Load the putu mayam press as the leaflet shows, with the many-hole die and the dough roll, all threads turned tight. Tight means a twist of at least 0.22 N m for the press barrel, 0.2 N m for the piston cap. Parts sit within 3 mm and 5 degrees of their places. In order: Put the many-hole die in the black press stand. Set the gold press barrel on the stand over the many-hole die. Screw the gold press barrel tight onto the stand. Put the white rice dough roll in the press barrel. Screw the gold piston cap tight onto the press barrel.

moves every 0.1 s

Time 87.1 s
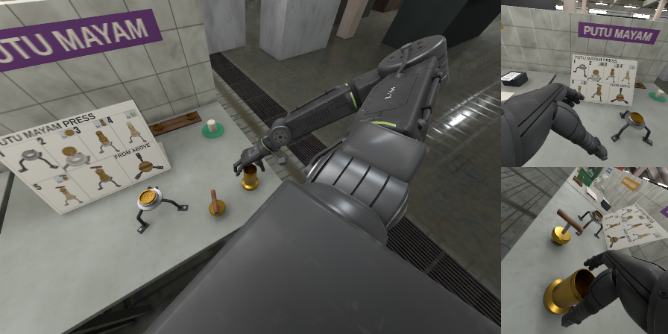C556 R500633335500600499401500486081t513490603i520589604m505590605r491534555l482533550e579542333 L382587246543571556580500439080t513510603i518411604m503410605r489410602l476412586e409538139

hold
hold
hold
Rt500508502i500497501m500497500
Rt500514501i500492501m500491500
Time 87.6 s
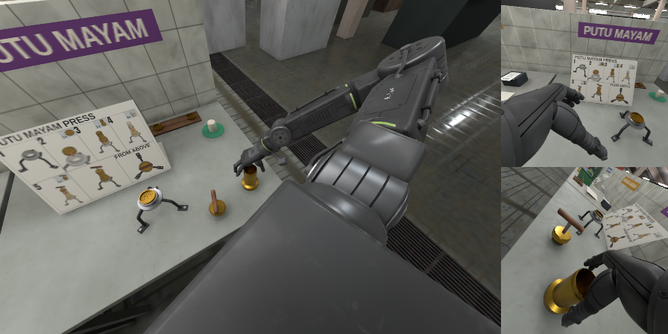C556 R500633335500600500401500486081t513491603i520589604m505589605r491534555l482533550e579542333 L382587246543571556580500439080t513510603i518411604m503410605r489410602l476412586e409538140

Rt500516501i500488501m500488500
Rt500512500i500488500m500488500
Rt500511500i500490500m500488500
Rt500507500i500489500m500488500
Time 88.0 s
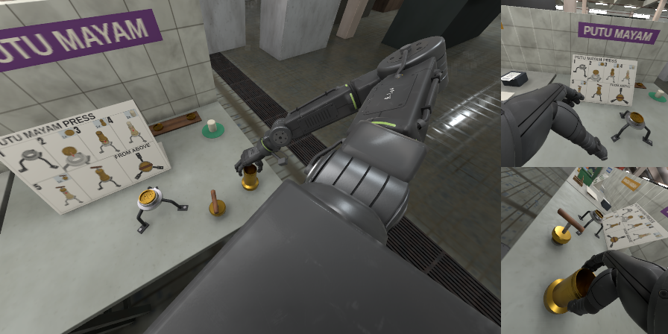C556 R500633335500600500401500486055t513507604i520574605m505575605r491534555l482533550e579542333 L382587246543571556580500439080t513510603i518411604m503410605r489410602l476412586e409538140

Rt500508500i500489500m500488500
Ri500501500m500501500
Rt501519497i499497500m500496499r500500498l500500499
Rt502532492i499490499m500490497l500500498
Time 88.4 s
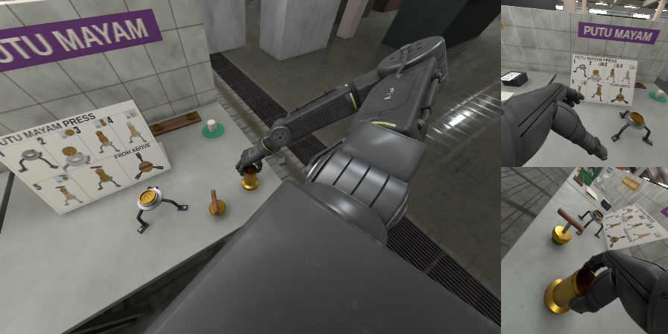C556 R500633335500600500401500486047t513511605i520570606m505570605r491534555l482533550e579542333 L382587246543571556580500439080t513510603i518411604m503410605r489410602l476412586e409538140

R499498499t503536489i498484498m500484496r500500497
R493492500500498500500t503533489m500483495l501500498
R485485500500495500500t503535488i498481496m500480494r500500498l501501498
R470478499500490500500r500500498
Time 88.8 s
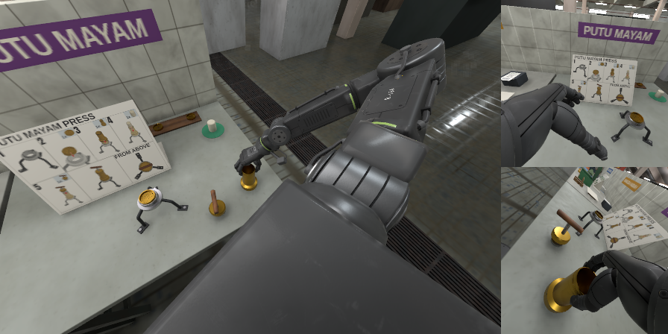C556 R498632335500600500401500485044t513514604i520570606m505570605r491534552l482533547e579543333 L382587246543571556580500439080t513510603i518411604m503410605r489410602l476412586e409539139

R456474498500485500500r500500498l500500498
R444471497500482501500
R437469496501481501500i498482497m500482495r500500498l500500498
R434468494501480501500
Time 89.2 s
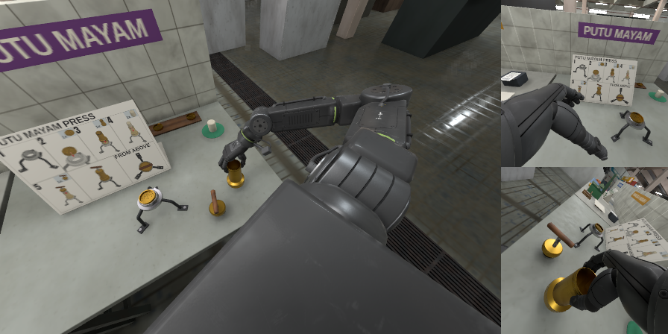C556 R483624334500600499405500468043t513513605i520569605m505570605r491534550l482533545e576567333 L382587246543571556580500439080t513510603i518411604m503410605r489410602l476412586e409538139

R432468491501478500500t503534489i498483498m500482496r500501498l500501498e425569514
R431467487500477500500e417537521
R431467485500477500500t503533490i498484498m500483496r500501498e416512524
R433467483501478500500e418491525
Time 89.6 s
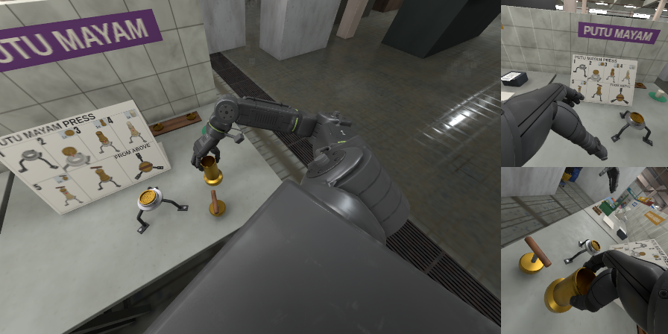C556 R462615331501600499415500447044t513514605i520569606m505570605r492535548l482534543e553584338 L383587246543571556580500439080t513510603i518411604m503410605r489410602l476412586e409538139

R434467481501478501500t503532490r500501499l500501499e420479522
R436468479501478501500r500501499e422471517
R436468476500479501500e423465512
R438469473500479501500e425460506
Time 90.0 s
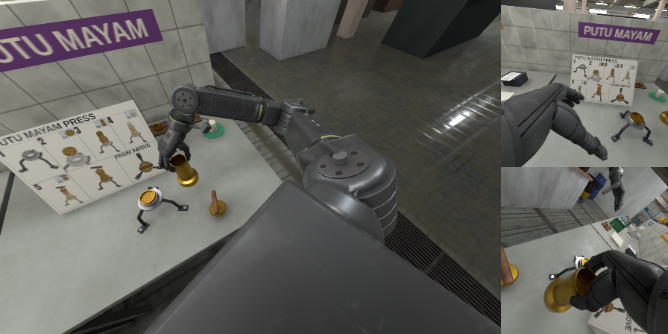C556 R442607325501600499430500429044t513514605i520569606m504570605r492536547l481535542e528577344 L383587246543571556580500439080t513510603i518411604m503410605r489410602l476412586e409538139

R440471471501480501500e426459499
R445474468501481501500e432459493
R451479467501482501500e438461488
R458487467500484501500e447466485
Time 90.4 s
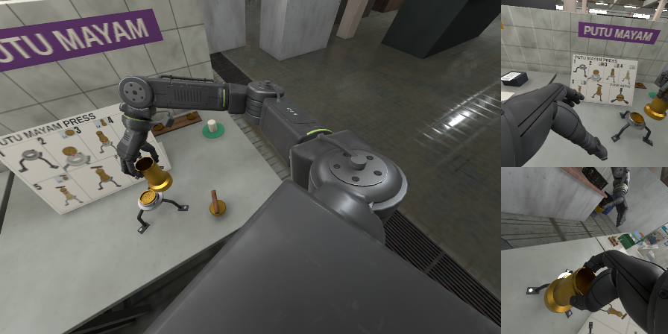C556 R424599316502600500447501415044t513514605i520569606m504570605r492536547l481535542e507565343 L383587246543571556580500439080t513510603i518411604m503410605r489410602l476412586e410538139

R466495469500486501500e456472484
R477505475500488501500e468482486
R486512482500490502500e476495488
R494512490e487499493
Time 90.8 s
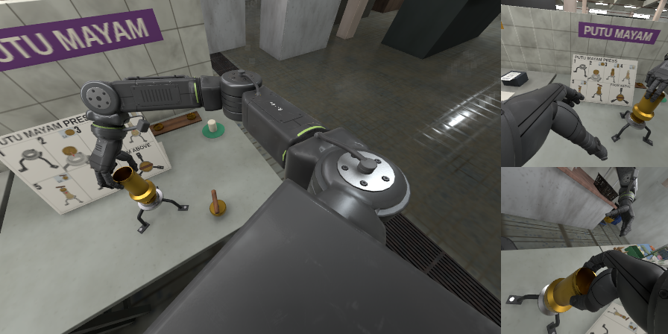C556 R415599308501600500460501409044t513514605i520569606m504570605r492536547l481535542e495558339 L383587246543571556580500439080t513510603i518411604m503410605r489410602l476412586e410538139

Re493502496
hold
hold
R502498500500500500500
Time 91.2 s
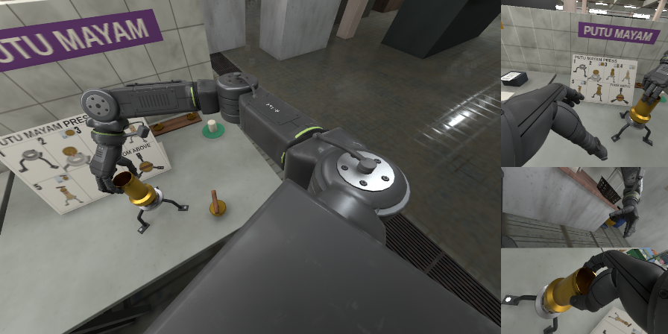C556 R414602306500600500462500407044t513514605i520569606m504570605r492536547l481535542e494559338 L383587246543571556580500439080t513510603i518411604m503410605r489410602l476412586e410538139

hold
hold
R502505502
R503512504500500501500t502533489i498483497
R503517505
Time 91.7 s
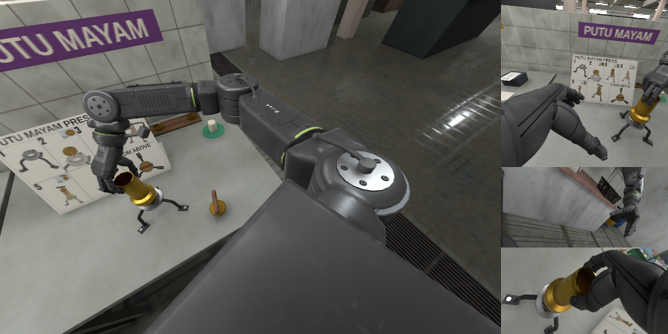C556 R414604307501600500462500407044t513514605i520569606m504570605r492536547l481535542e494559338 L383587246543571556580500439080t513510603i518411604m503410605r489410602l476412586e410538139

R503517503500501501500
R503511501500506501500
R503506500500514501500
R503501500500533500500e520495512
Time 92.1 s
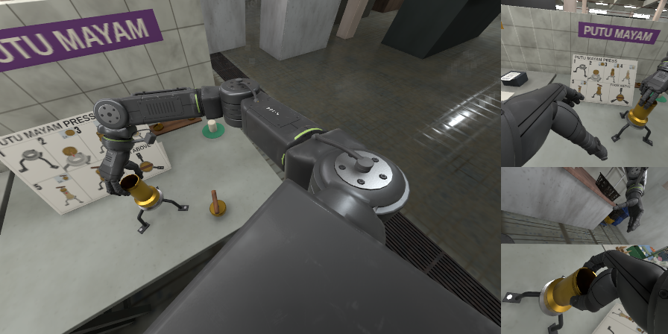C556 R415608308500600500458500409044t512513605i520569605m504570605r492536547l481535542e496562338 L383587246543571556580500439080t513510603i518411604m503410605r489410602l476412586e410538139

R502499499500551500500
R502499499500564500500t502532490i498484498m501483496
R503500498499570501500
R503500497499572501500
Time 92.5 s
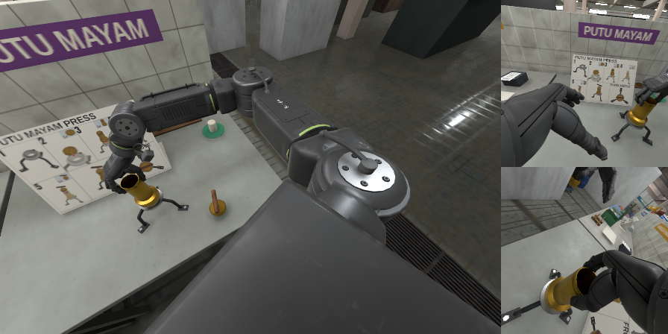C556 R414608308501600502415502448044t512514604i520569605m505570605r492536547l481535542e503557343 L383587246543571556580500439080t513510603i518411604m503410605r489410602l476412586e409538140

R502500497499573502500e496489499
R501500498500575502500
R501499498500576502500t506532490i497483497m500481495e467490485
R500499498500577502500e453474476 Le499502501
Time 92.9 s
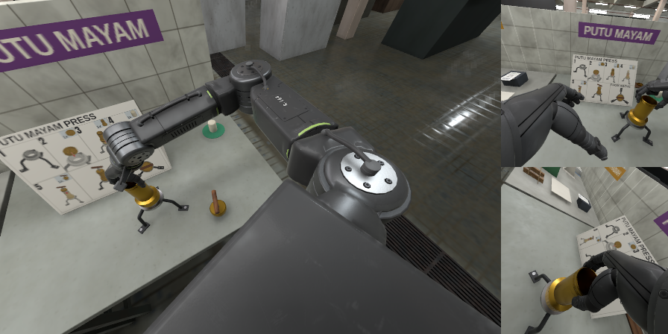C556 R415609307501600500403502523044t510514604i521570605m506571605r492536547l481535542e501555342 L383588246543571556579500439080t513510603i518411604m503410605r489410602l476412586e410538140

R500500498501577501500e442453464
R500500498502576500500t506534489i498481497m500480495e435434448
R500499499502577499500e434428432
R501499500503577499500e438435420
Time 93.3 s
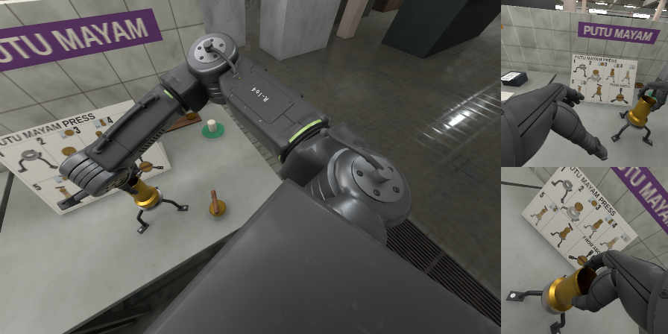C556 R414608306500600498449502586043t510515604i521570605m506571605r492536547l481535542e483538329 L383587246543571556580500439080t513510603i518411604m503410605r489410602l476412586e410538139

R501499501502575499500e447450417
R501498501502557500500t507533489e463470435
R501498500501535500500
hold
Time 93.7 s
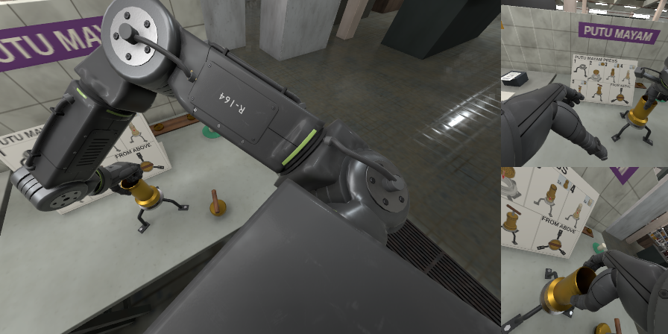C556 R414608307500600499512500599044t513514605i521570605m506571605r492536547l481535542e471525310 L383587246543571556580500439080t513510603i518411604m503410605r489410602l476412586e410538140

hold
hold
hold
R501499499501498500500t502527492i497485498m499485497
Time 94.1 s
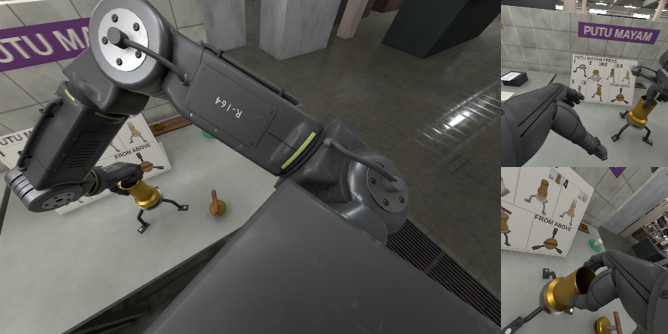C556 R414608307500600499517500599044t514514605i521570605m506570605r492536547l481535542e469525307 L383587246543571556580500439080t513510603i518411604m503410605r489410602l476412586e410538139

R502500499500493500500t501511498i499494499m500494499e502502505
R502501499500474500500t500499500i500501500m501500500e512504522
R503500499500453500500m501501500
R503500499500436500500t500498500i500501500m501501500
